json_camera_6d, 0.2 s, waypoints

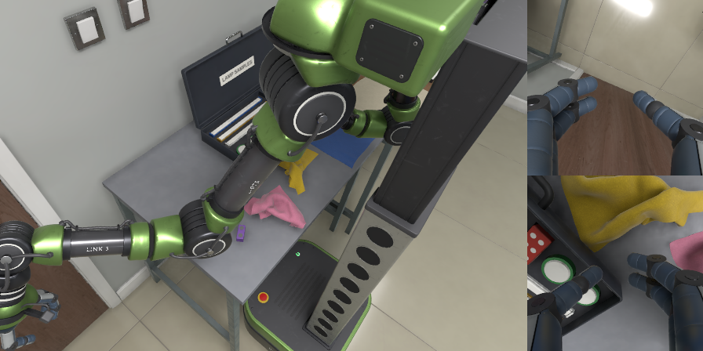R 40 -115 1188, -5 63 77, 31 75 -59, 26, tips 0 -22 145, 12 21 146, -12 21 146. L -476 317 733, -6 63 77, -32 72 -62, 37, tips 0 28 146, 12 -26 147, -12 -26 147. Base. Camera 1761, 5 -63 -77
{"right": {"position": [0.040, -0.115, 1.188], "rotation": [0.950, -0.211, 0.230, 0.309, 0.746, -0.589], "gripper": 0.026, "thumb": [0.000, -0.022, 0.145], "index": [0.012, 0.021, 0.146], "middle": [-0.012, 0.021, 0.146]}, "left": {"position": [-0.476, 0.317, 0.733], "rotation": [0.946, 0.281, -0.161, -0.319, 0.721, -0.615], "gripper": 0.037, "thumb": [0.000, 0.028, 0.146], "index": [0.012, -0.026, 0.147], "middle": [-0.012, -0.026, 0.147]}, "base": [0.000, 0.000, 0.000]}

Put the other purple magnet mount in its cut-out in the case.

{"right": {"position": [0.025, -0.077, 1.159], "rotation": [0.873, -0.347, 0.342, 0.485, 0.689, -0.539], "gripper": 0.026, "thumb": [0.000, -0.022, 0.145], "index": [0.012, 0.021, 0.146], "middle": [-0.012, 0.020, 0.146]}, "left": {"position": [-0.476, 0.317, 0.733], "rotation": [0.946, 0.281, -0.161, -0.319, 0.721, -0.615], "gripper": 0.037, "thumb": [0.000, 0.028, 0.146], "index": [0.012, -0.026, 0.146], "middle": [-0.012, -0.026, 0.147]}, "base": [0.000, 0.000, 0.000]}
